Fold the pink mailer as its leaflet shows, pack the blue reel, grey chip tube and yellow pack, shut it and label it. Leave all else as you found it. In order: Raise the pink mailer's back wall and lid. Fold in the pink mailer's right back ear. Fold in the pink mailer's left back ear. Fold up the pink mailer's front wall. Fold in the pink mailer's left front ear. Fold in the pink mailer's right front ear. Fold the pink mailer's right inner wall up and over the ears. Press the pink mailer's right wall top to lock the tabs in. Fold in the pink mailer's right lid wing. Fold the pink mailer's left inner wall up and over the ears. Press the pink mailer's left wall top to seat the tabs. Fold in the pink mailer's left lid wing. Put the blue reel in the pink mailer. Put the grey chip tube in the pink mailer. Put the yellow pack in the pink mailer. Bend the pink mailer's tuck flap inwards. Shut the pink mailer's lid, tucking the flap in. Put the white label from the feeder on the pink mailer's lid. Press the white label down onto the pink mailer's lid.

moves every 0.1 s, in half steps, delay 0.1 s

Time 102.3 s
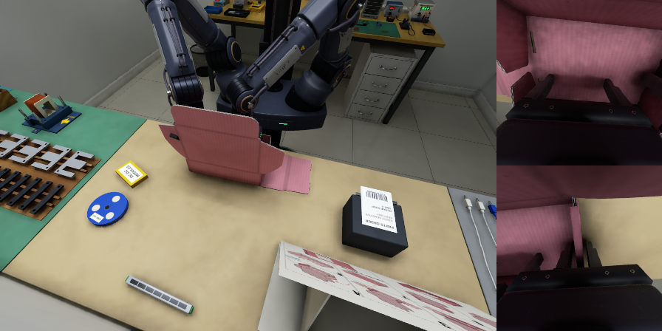C550 R462637379500600500403500523026e439529433 L498640376500600500403500523098e553533403

R498430499
R500432500500500500474
R500444500
R500462500
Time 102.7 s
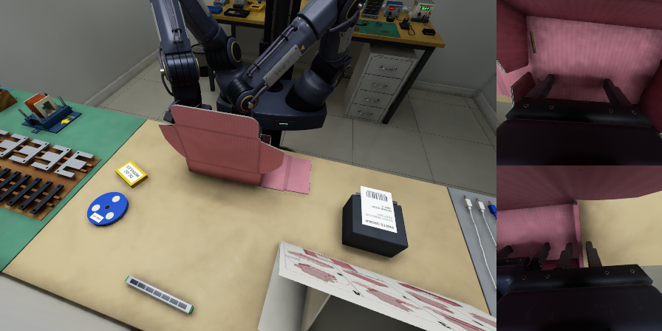C550 R462624379500600499403500523026e440524441 L498640376500600500403500523098e553533403

R500482500
hold
R501508498
R501518498
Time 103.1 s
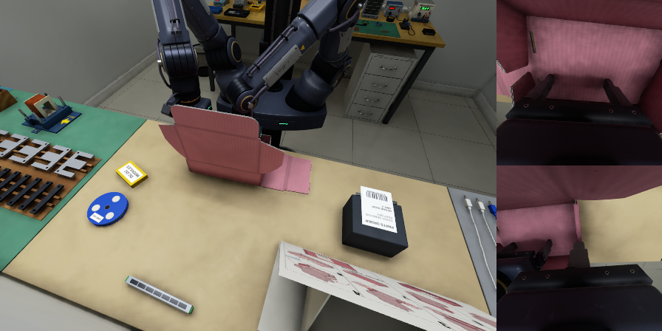C550 R462620379500600500403500523000e441523444 L498640376500600500403500523098e553533403

R500526500
R500526500
R499528502
R499536502
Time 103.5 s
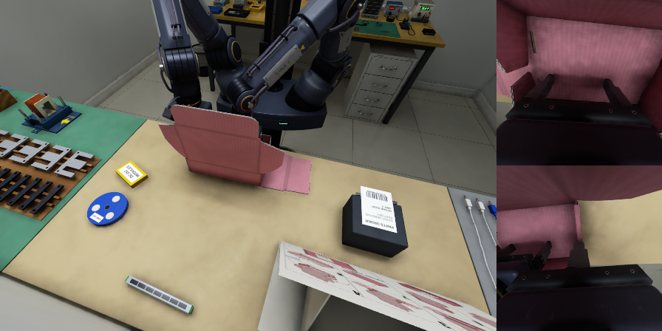C550 R462623379500600499403500523000e441524442 L498640376500600499403500523098e553533403

hold
hold
R496536502
hold
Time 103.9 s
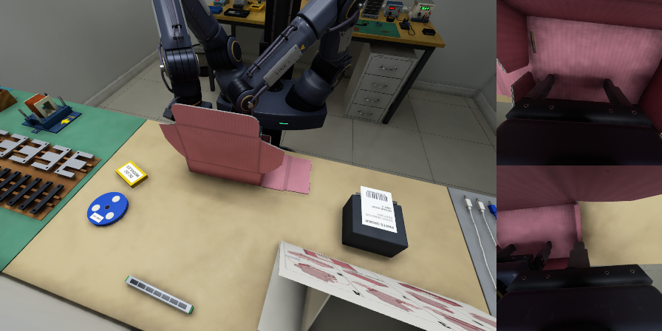C550 R463623379500600499403500523000e441524442 L498640376500600499403500523098e552533403

hold
hold
R496516502
R492500502502500497500
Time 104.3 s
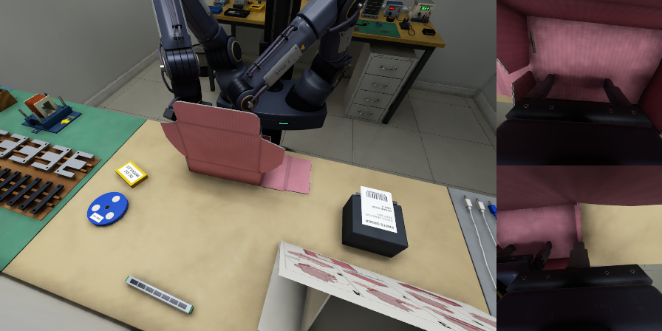C550 R463623379500600499403500523000e441524442 L498640376500600499403500523098e553533403

R479484499499500487500
R464472493496500476500
R454470489496500466500
R449476486495500461500
